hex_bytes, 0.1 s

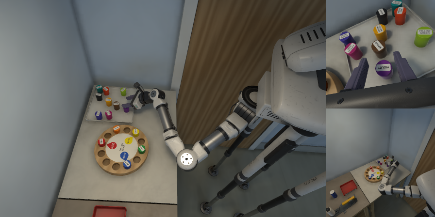R -138 942 747, -78 59 23, 29 2 96, 49. Base. Camera 1029, 6 80 60, 100 -8 0

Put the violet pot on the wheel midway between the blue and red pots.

7A07FC8468008008008D2800800800
